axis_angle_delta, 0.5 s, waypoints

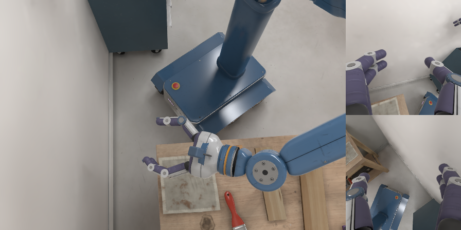R 536 -232 1123, 48 33 -81, 40 -91 -14, 126, tips 0 -75 146, 12 74 147, -12 74 147. L 585 312 1128, 55 -76 -34, -77 -63 15, 73, tips 0 50 146, 12 -40 147, -12 -40 147. Camera 637 442 1721, -19 -26 -95, -81 59 0

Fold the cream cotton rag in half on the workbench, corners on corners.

right position: 0.0 0.0 0.0; rotation: -0.58 0.56 -0.59 0.1
left position: -0.9 -0.1 -8.3; rotation: 0.48 -0.44 0.75 4.4; gripper: 4.4; thumb: 0.0 -1.8 0.0; index: 0.0 1.1 0.0; middle: 0.0 1.1 0.0
